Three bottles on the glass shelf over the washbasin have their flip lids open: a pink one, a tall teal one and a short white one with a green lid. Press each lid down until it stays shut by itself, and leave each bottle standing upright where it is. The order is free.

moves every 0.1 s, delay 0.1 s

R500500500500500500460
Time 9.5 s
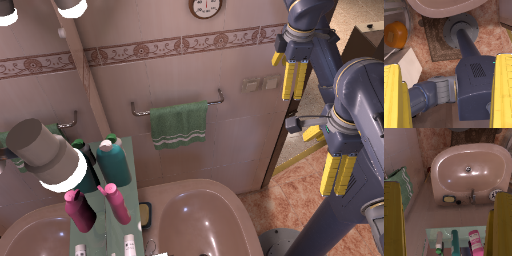C551 R562649414500600500502500400110e584628488 L569649346500600500497500600110e596630275

R493502496499506502460
R483505491499514506460
R472509485498524510460
R464511480497531514461
R459512478495535516500
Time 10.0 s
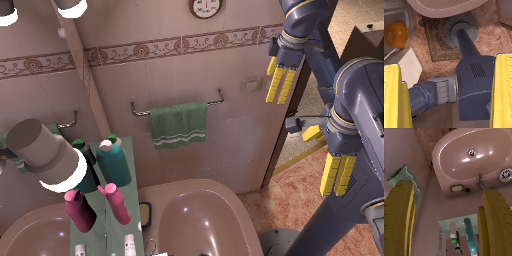C551 R548653407483599500464494407066e579630484 L569649346500600500497500600110e596630275

R458513476493536517500
R457513476490536517500
R457513476488535517500e476513483
R457513477487535518500e476515482
R456513477486534518500
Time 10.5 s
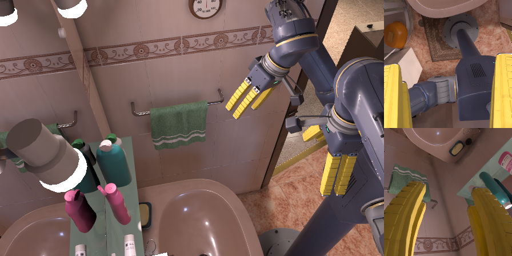C551 R527660396457590502423465446060e568635474 L569649346500600500497500600110e596630275

R457512476483532518500
R457512476481531519500
R457513476480530519500
R457513476478529520500
R456513476477528520500
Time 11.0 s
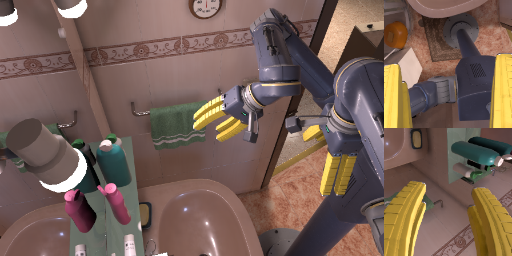C551 R504666383431572507428431511060e556644462 L569649346500600500497500600110e596630275

R456513477476527520500e487513473
R456513476475525521500e495504472
R457512476473523522500e499501471
R457512476472520522500e499502468
R457512476472518523500e499503464
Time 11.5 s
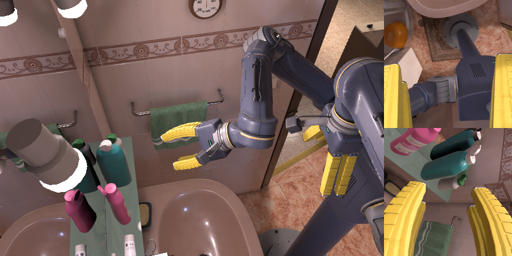C551 R480673371413548515475433570060e552647445 L569649346500600500497500600110e596630275

R457512476471517523500e500506460
R457512476470515523500e500509455
R458512477470512523500e499514454
R460511478471509524500e496522456
R466509481476507521500e494525462
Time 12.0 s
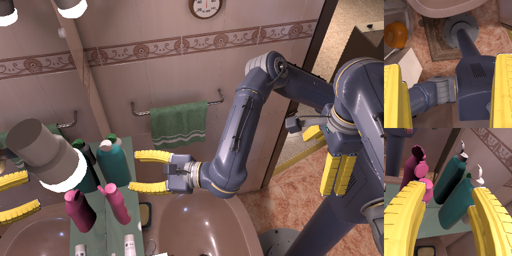C551 R455680357404515522520484597060e551654422 L569649346500600500497500600110e596630275

R474507485482505516500e496523468
R485504491489503510500e499514480
R494502497495501504500e500505492
hold
hold
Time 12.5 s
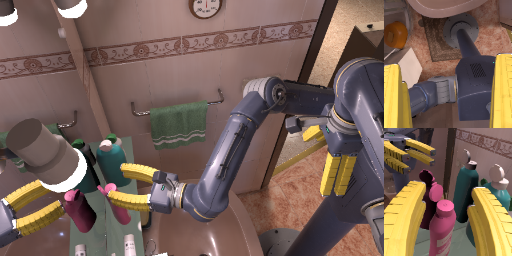C551 R449682354403507524524500597060e550661412 L569649346500600500497500600110e596630275

R497499501
R485499504
R472499507
R471500508
R479499506
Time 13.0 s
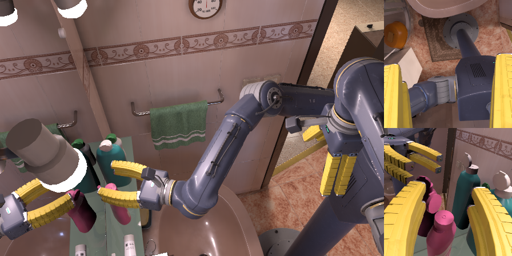C551 R440682357403507525525500597060e547667412 L569649346500600500497500600110e596630275

R493497506
R504494508
R510495510
R510497511
R509503510
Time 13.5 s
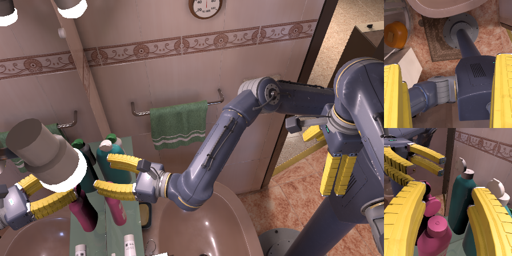C551 R441680361403507524524500597060e547663417 L569649346500600500497500600110e596630275

R508506510
R507507507
R505507505
R503508502
R501507501
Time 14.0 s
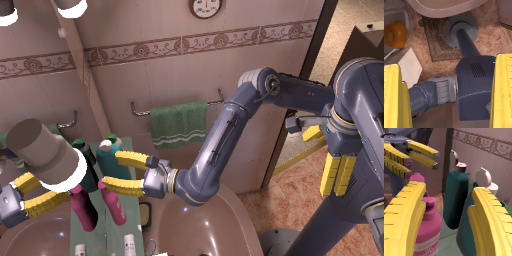C551 R445683364403507524524500597060e547661421 L569649346500600500497500600110e596630275

R500504500
hold
hold
hold
hold
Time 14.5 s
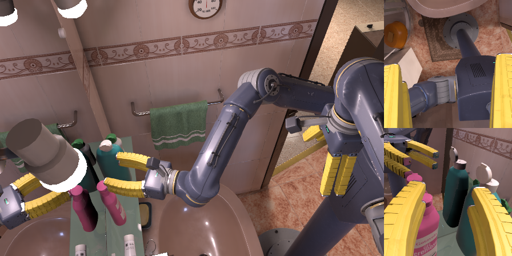C551 R445684364403507524524500597060e547661421 L569649346500600500497500600110e596630275

R500502500
R500503500
hold
hold
hold
R501494501
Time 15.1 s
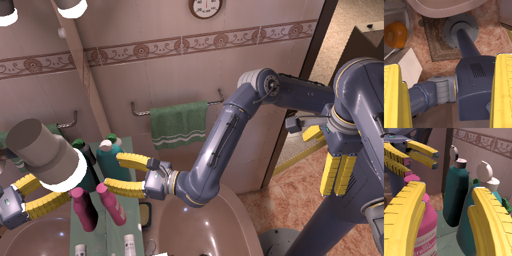C551 R445685364403507524524500597060e547661421 L569649346500600500497500600110e596630275

R502488503
R502488507500498499500
R501491512500495496500
R499491522499491493500e503481539
R499489531499489491500e505478552
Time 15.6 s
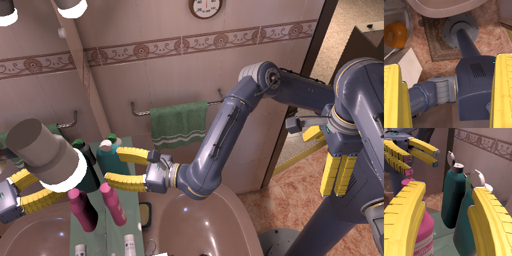C551 R445680368402511519519499598060e548655431 L569649346500600500497500600110e596630275

R501486535499487491500e504483561
R501487533499487491500
R500489527499490492500
R500493519499492494500
R500496510
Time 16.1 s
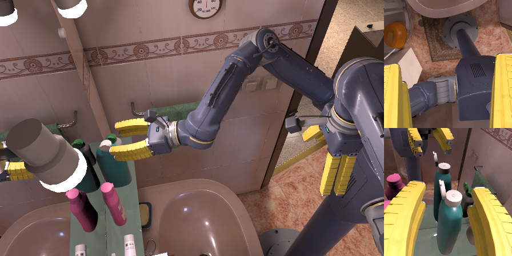C551 R446674384403526499499500600060e550650458 L569649346500600500497500600110e596630275

hold
hold
hold
hold
R487500500
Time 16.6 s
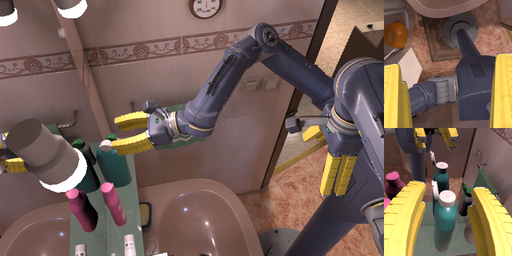C551 R446673386404527497497500600060e551651459 L569649346500600500497500600110e596630275

R475500499
R473501499
R479500500
R487496506500500500500
R494495511
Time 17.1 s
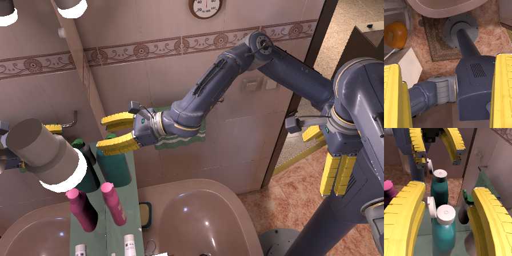C551 R434673387404528497497500600060e546656455 L569649346500600500497500600110e596630275

R497495514
R497498514
R497502514
R498506512
R498507510
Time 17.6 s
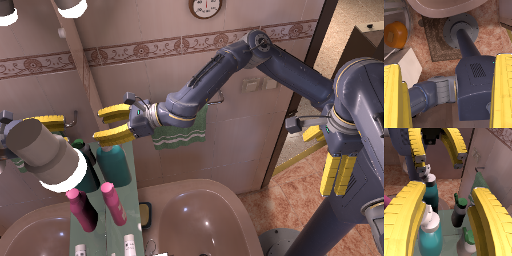C551 R433672394404528497497500600060e546657461 L569649346500600500497500600110e596630275

R498507506e500500505
R499506504
R500504502
R500503501
hold
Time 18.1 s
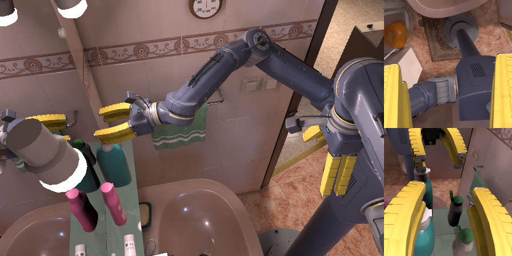C551 R433675396404527497497501600060e546658463 L569649346500600500497500600110e596630275

hold
R503497501
R508492502
R519492505501498500500
R525501508501496500500
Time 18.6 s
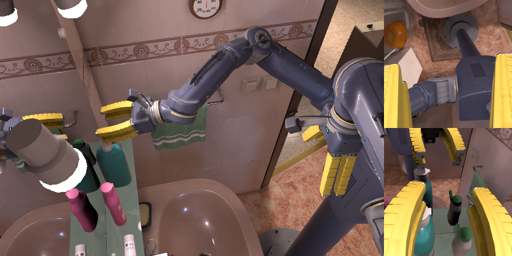C551 R438673397404527495495500600060e548655466 L569649346500600500497500600110e596630275

R519519516500495500500
R509537522500494499500
R498545524500494499500e496525536
R493544523500494500500e494527530
R493536518500495500500e495524523
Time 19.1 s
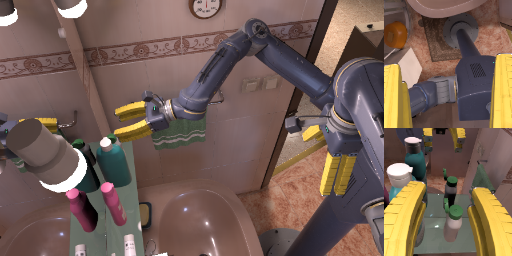C551 R441690408405527486485500599060e549663484 L569649346500600500497500600110e596630275

R495526513500497500500
R498513507
R499504502
hold
hold
R488500498
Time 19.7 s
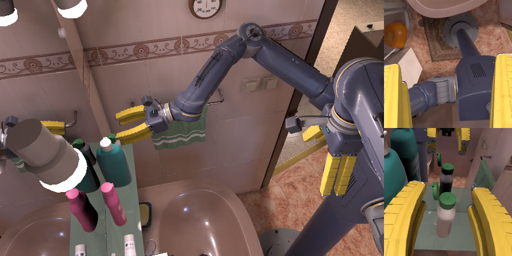C551 R439697411405527484483500599060e548669489 L569649346500600500497500600110e596630275

R476500496
R474501496
R479499498
R487496504e498500495
R494494511
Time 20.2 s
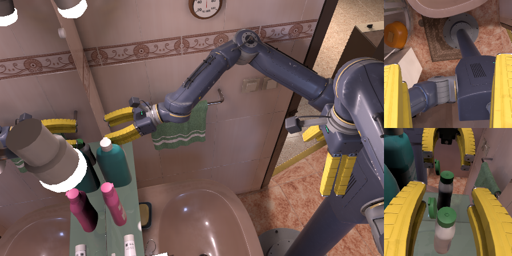C551 R429697410405528484483500599060e544672482 L569649346500600500497500600110e596630275

R497494515
R497498515
R497503514
R498506512
R498507509
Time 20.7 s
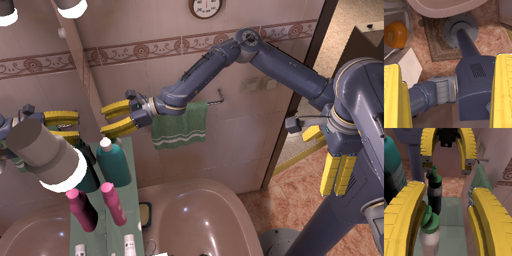C551 R427696417405528484483500599060e545673487 L569649346500600500497500600110e596630275

R498507507
R499506504
R500505502
hold
hold
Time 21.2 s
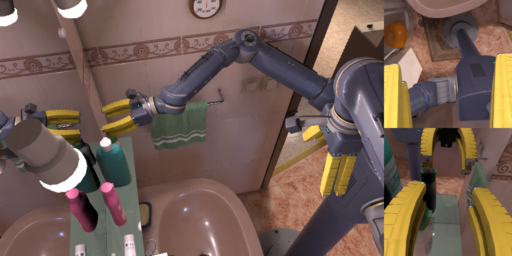C551 R427699420405527484483500599060e545675489 L569649346500600500497500600110e596630275

hold
R503497501
R508491502e506489503
R516490503e510486509
R525493504e513488515
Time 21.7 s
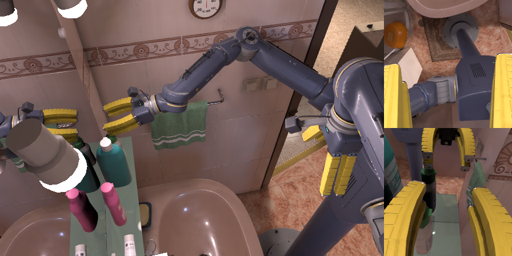C551 R430696421405527484483500599060e547672491 L569649346500600500497500600110e596630275

R534495507e517489522
R541493508e520487525
R538494507e518489522
R528496505e514492516
R514499503e508495508
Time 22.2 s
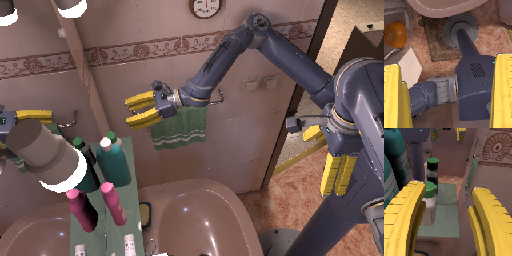C551 R449693424405527484483500599060e556666502 L569649346500600500497500600110e596630275

R505500501
hold
hold
hold
hold
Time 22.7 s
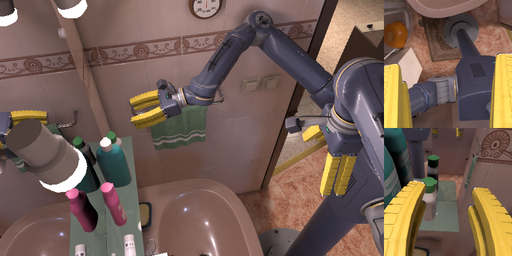C551 R450693424405527484483500599060e557666503 L569649346500600500497500600110e596630275

hold
hold
hold
hold
hold
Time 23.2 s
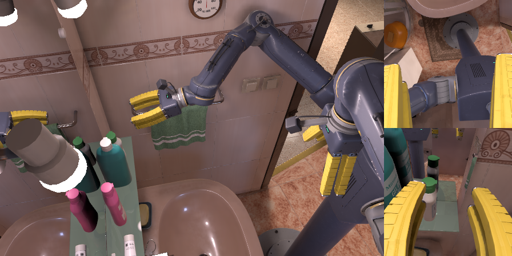C551 R450693424405528484483500599060e557666503 L569649346500600500497500600110e596630275

done
